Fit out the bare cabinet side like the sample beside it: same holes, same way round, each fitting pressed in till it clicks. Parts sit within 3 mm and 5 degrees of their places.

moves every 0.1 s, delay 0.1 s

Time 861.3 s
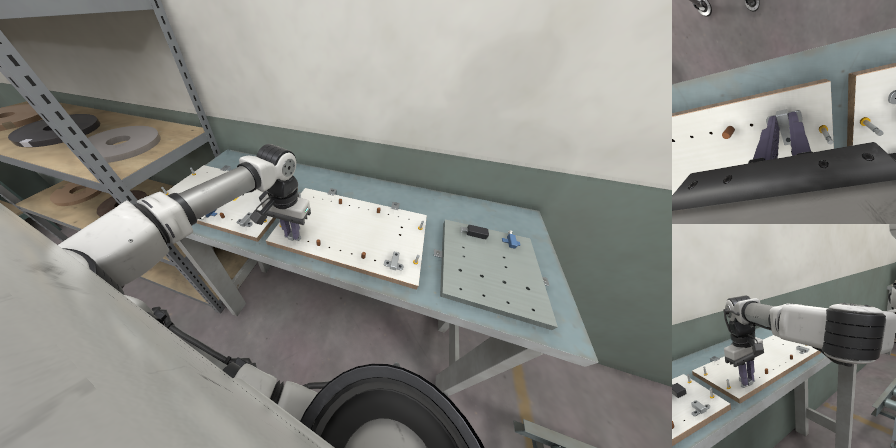C546 R467623356500600501406500534022e424557276 E528546

hold
hold
R500497499
R500491499
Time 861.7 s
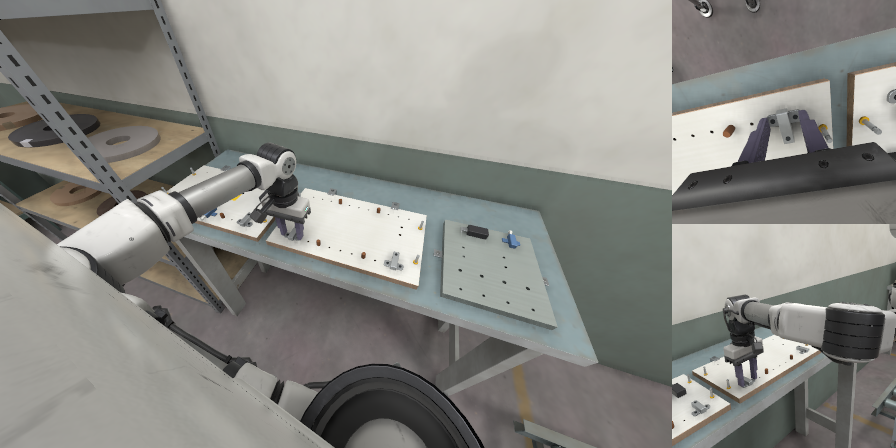C546 R467622356500600500406500534041e424557277 E528546

R503484500500498500500
R509479501500495500500
R519482501500492500500
R531490500500487500500
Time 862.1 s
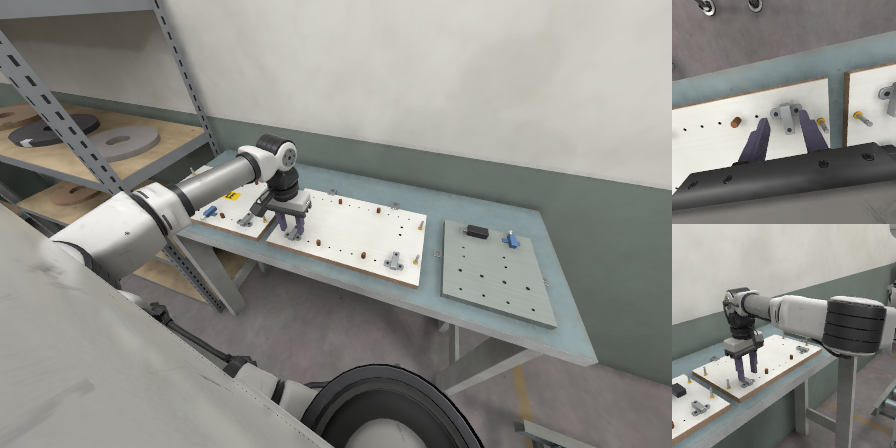C546 R469616356500600500405500531041e425554277 E528546

R542497501500484500500
R549499501500483500500e515493525
R554500501500483500500
R556500501500483500500e519502533
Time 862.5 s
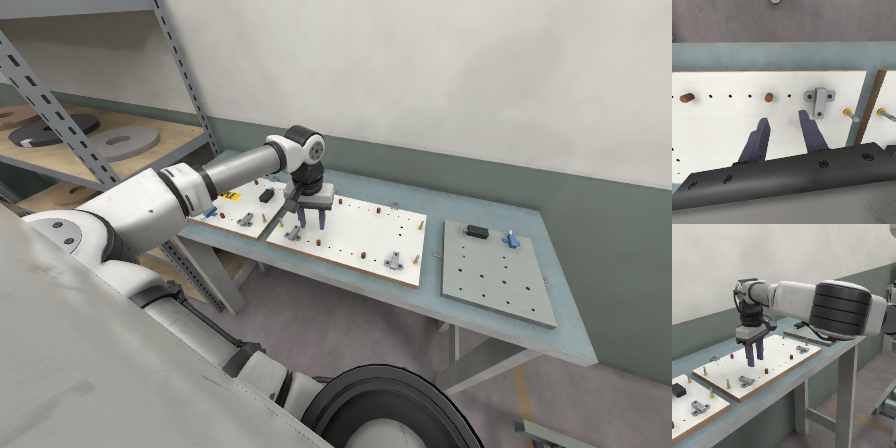C546 R485614356500600500400500510041e430549285 E528546

R556500501500483500500e520508535
R556501502500483499500
R556501502500482499500
R555500501500482500500
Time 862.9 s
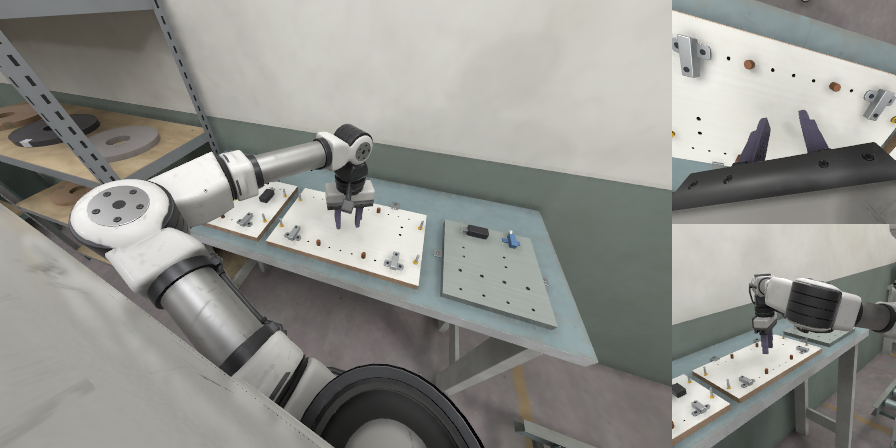C546 R509614357500600500401500485041e439550299 E528546

R555499501500483500500e534502533
R555500501500483500500e535511534
R556501501500483499500e538507531
R556500501500483499500e542499527
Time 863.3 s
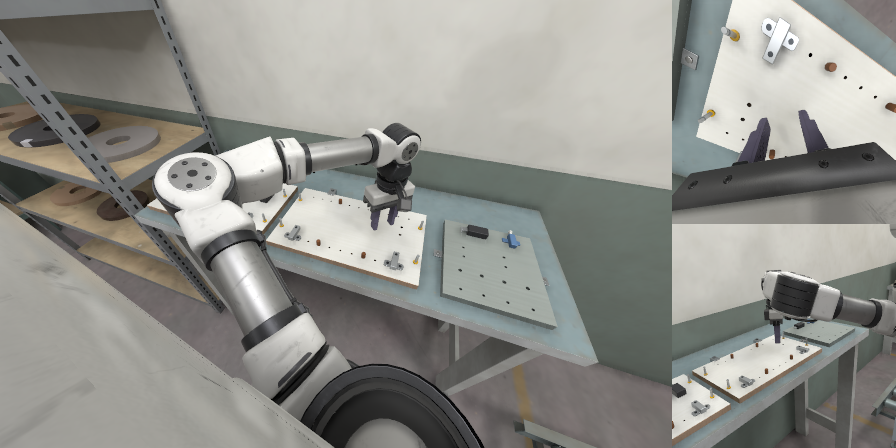C546 R532614357499600500408499460041e454550313 E528546

R555500501500483500500
R555500501500482500500
R556500501500482499500
R556499501500483499500
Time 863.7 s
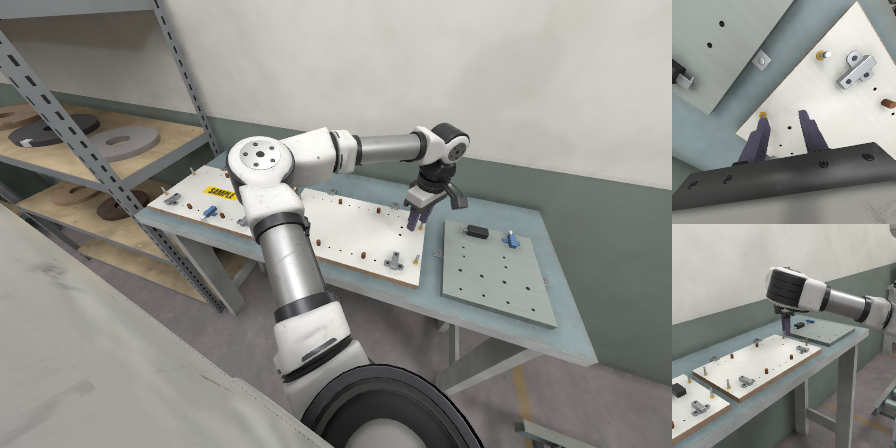C546 R556614358499600500422499438041e473549323 E528546

R555500501500483500500
R555500501500483500500
R552500501500483500500
R546500501501483500500
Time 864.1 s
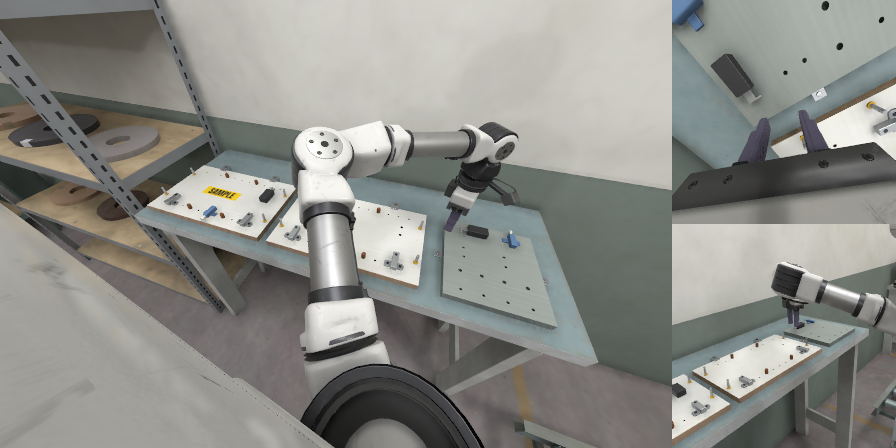C546 R580614358500600499440499420041e494549329 E528546

R537503501501484500500
R528508501500486499500
R518513501500489499500
R509516501500494500500
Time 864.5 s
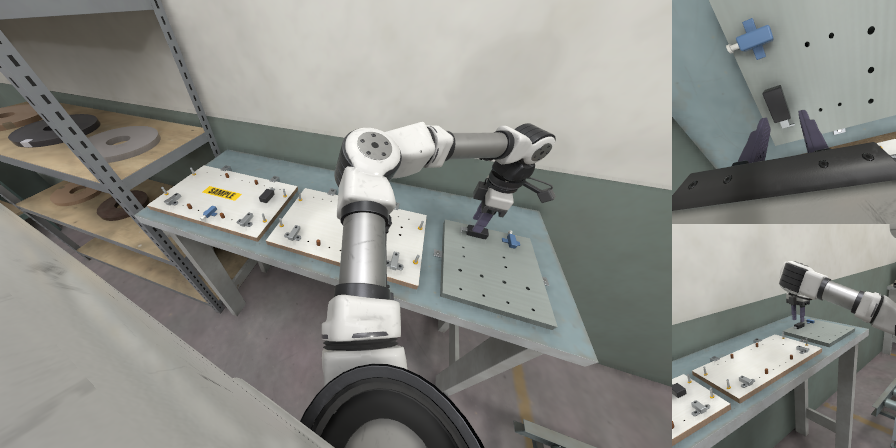C546 R596615358500600500460499408041e511550330 E528546

R504515500
R501513500
R500509500501500499500
R499505500
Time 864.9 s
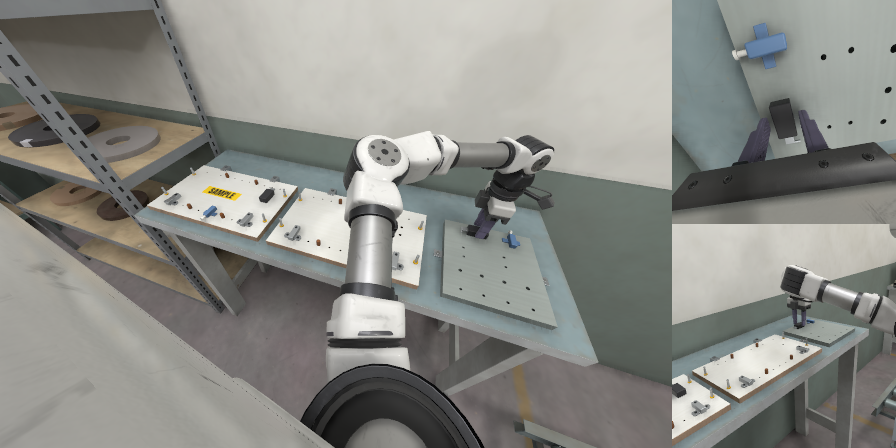C546 R599621358500600499465499406041e513553331 E528546

R500502500
R500501500
hold
hold
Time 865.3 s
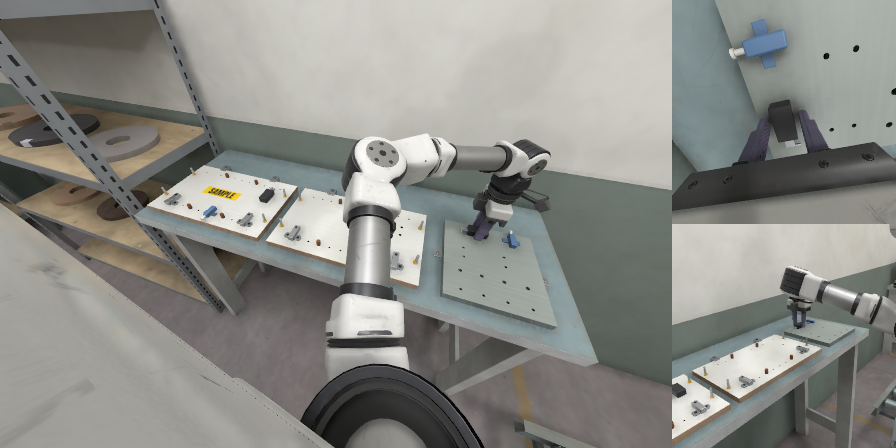C546 R599623358500600500465500406041e513553331 E528546

hold
hold
hold
R500500500500500500460
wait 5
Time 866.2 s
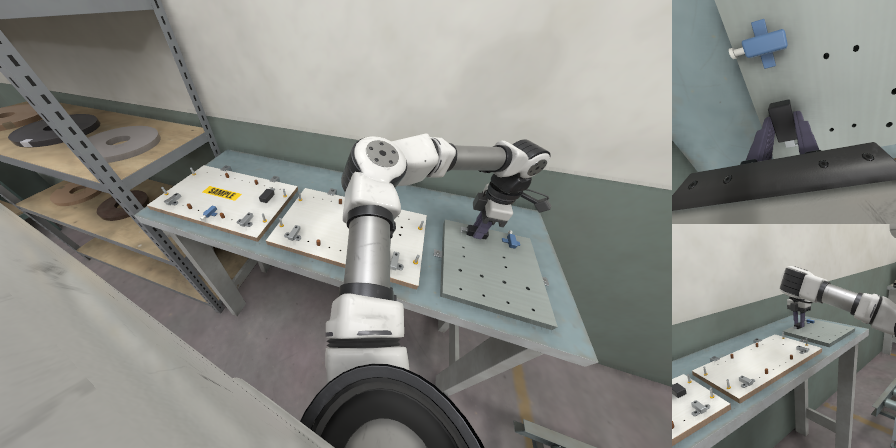C546 R599623358500600500465500406027e513553331 E528546

R500497500
R500491500
R499481500500501500500
R496473500500505500500
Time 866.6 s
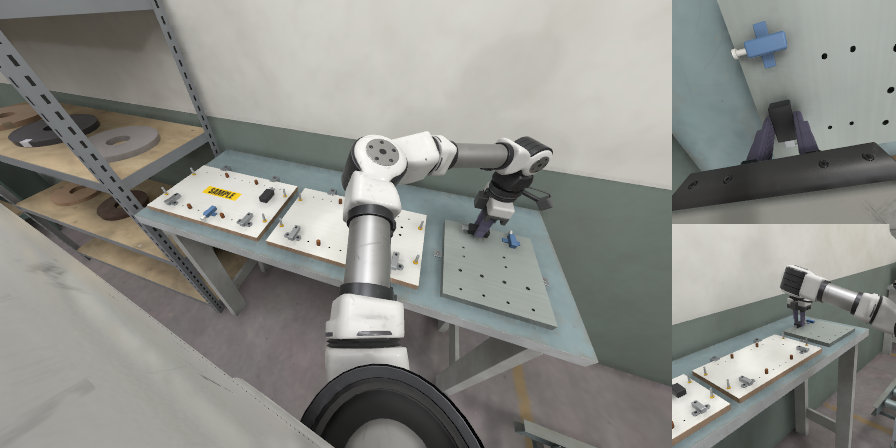C546 R599619358500600500465500406027e513552330 E528546

R489473501500513500500
R480480501500522500500e480495499
R469489502500529501500e471502501
R460496503500532501500e463503500
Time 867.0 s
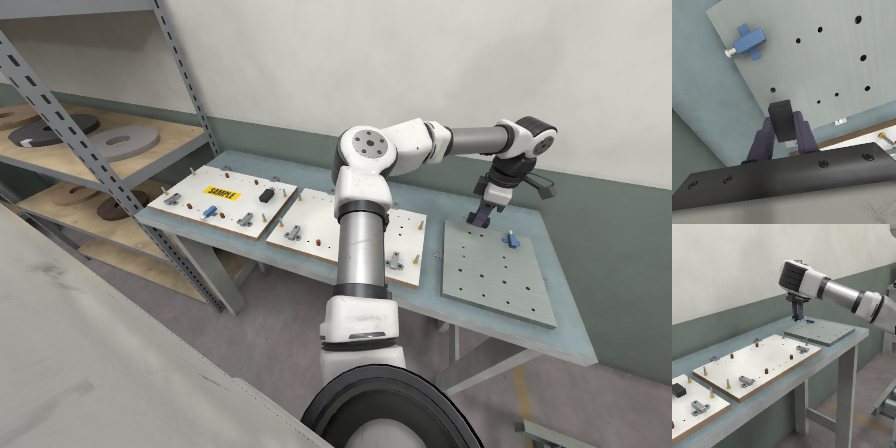C546 R593610359500600500444501417027e508549330 E528546

R453499503500533500500e456501497
R450500503500533500500e453503495
R449500503500534500500e454505493
R449501504499534501500
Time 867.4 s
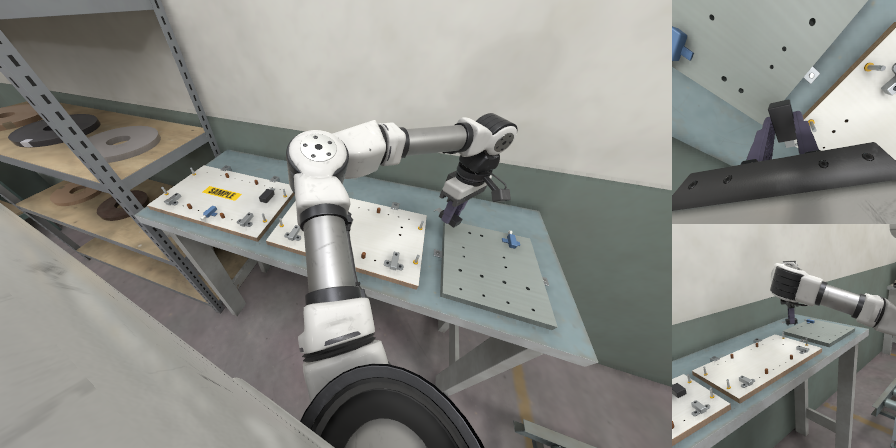C546 R573610360500600501412500453027e490550329 E528546

R452500503500534501500
R457500502500534500500
R464503502500533500500
R472508502500531500500
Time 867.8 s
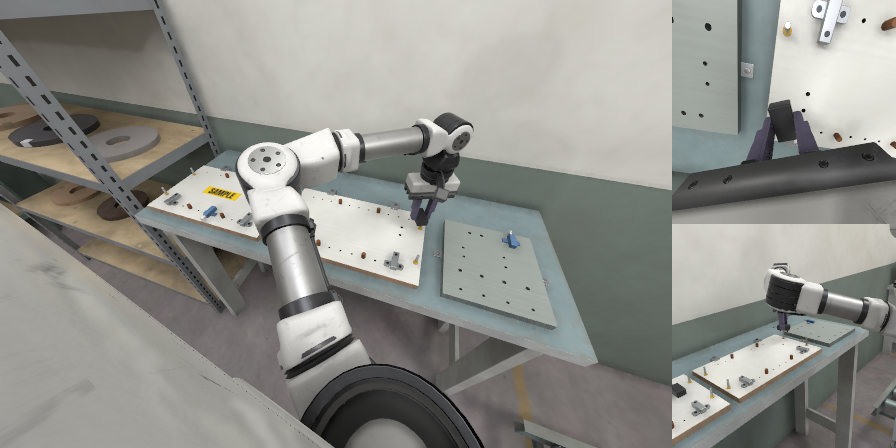C546 R553610361500600500400500501027e472553324 E528546

R480513502500526501500
R488515501500517501500
R494515501500509500500
R498512500
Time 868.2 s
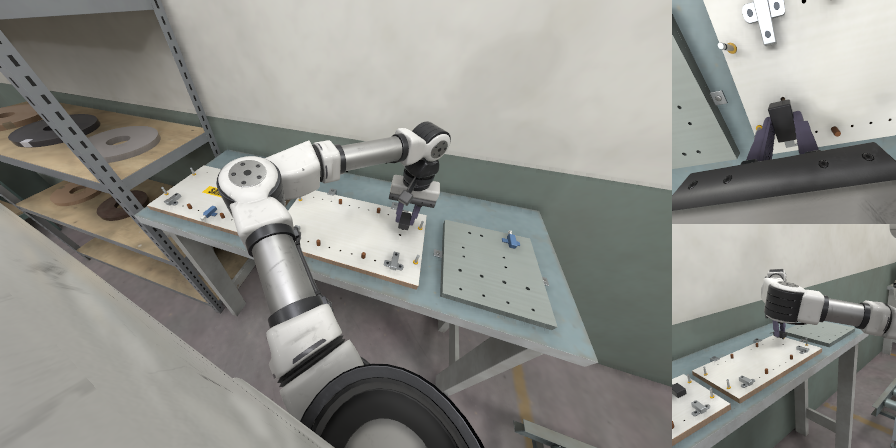C546 R546616362500600500406500533027e465557322 E528546

R500508500
R501504500
R501502500
hold
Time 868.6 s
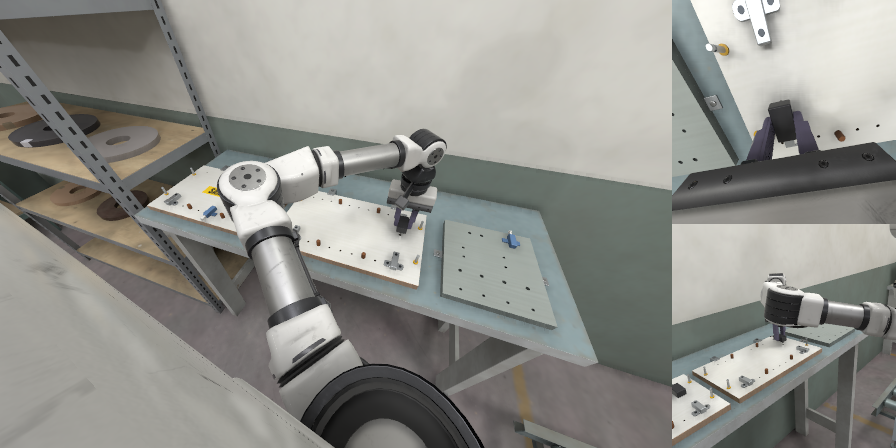C546 R546619362500600500406500534027e464559322 E528546

hold
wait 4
R500502500
R499504499
R499505499
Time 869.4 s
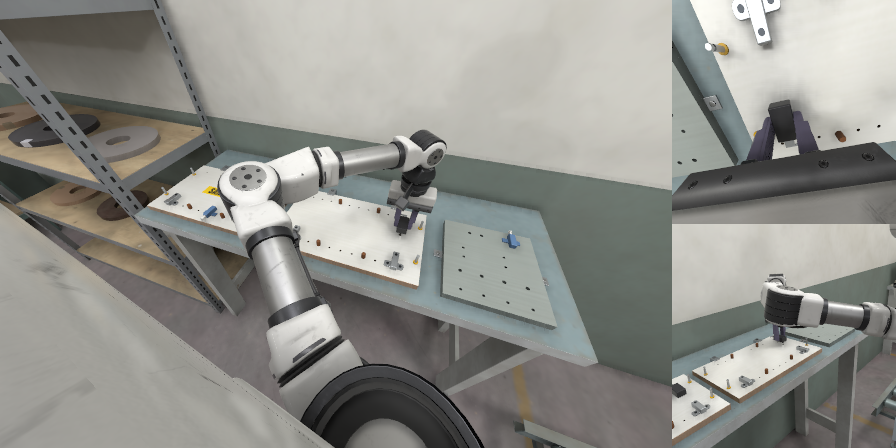C546 R546620362500600500406500534027e464560322 E528546

R500505500
R500505500
R500505500
R500503500
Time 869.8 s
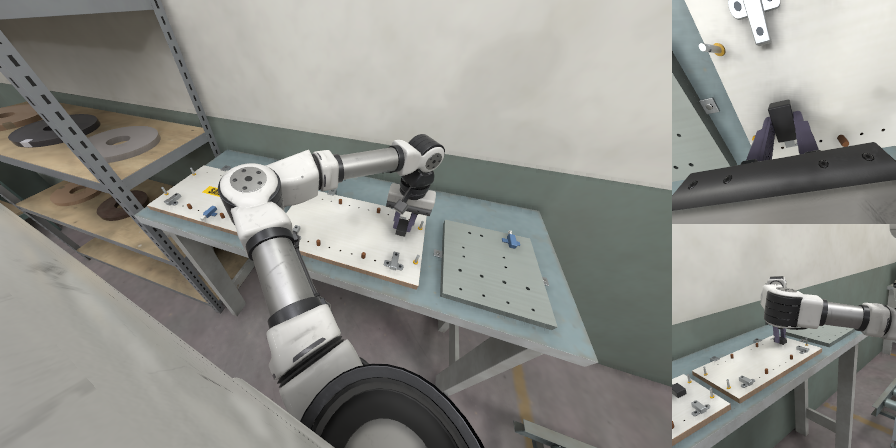C546 R546621362500600500406500534027e464560322 E528546

hold
hold
R500505500
R500510500
R500513500
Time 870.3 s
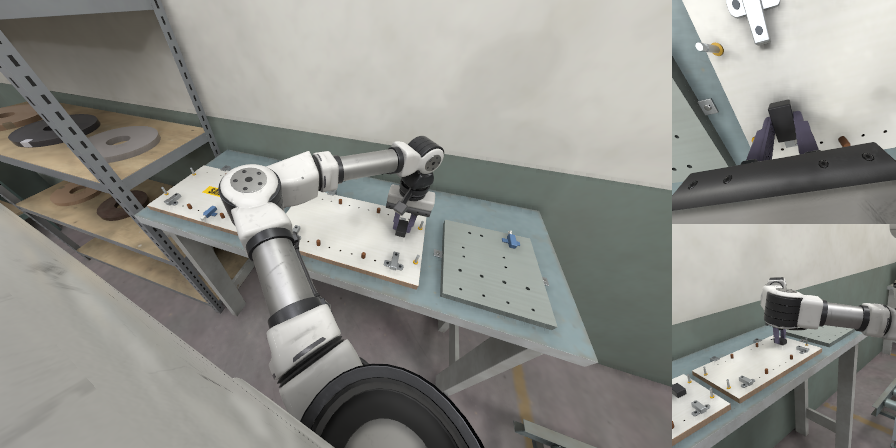C546 R546623362500600500406500534027e464561323 E528546

R500518500
R500518500
hold
hold
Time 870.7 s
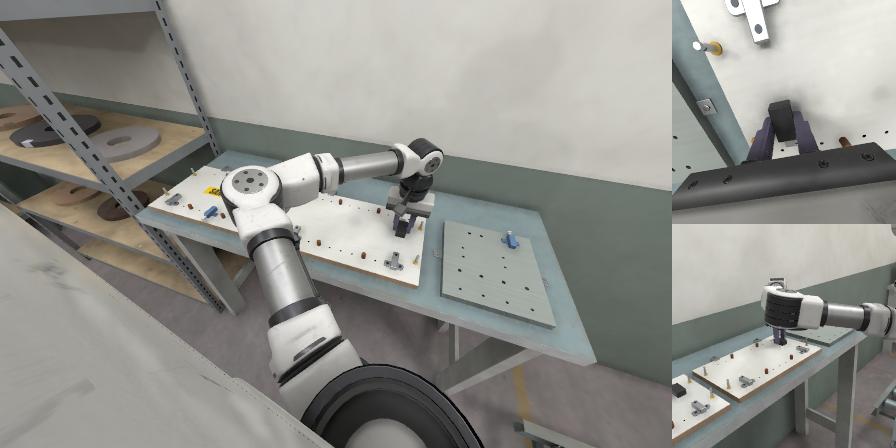C545 R546623363500600501406500534027e464562323 E528546

R500511500
R500504500
R500501500
R500498500
hold
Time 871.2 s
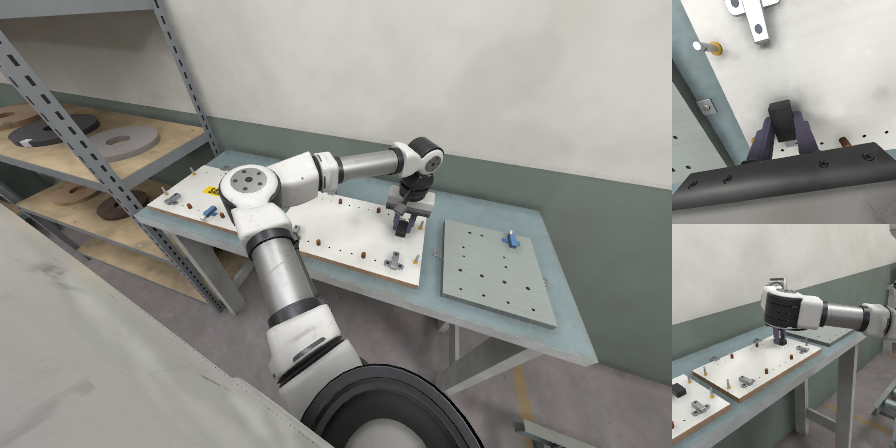C546 R546623362500600501406500534027e464561322 E528546

hold
R500498500499500500510
R500498500499500500509
hold
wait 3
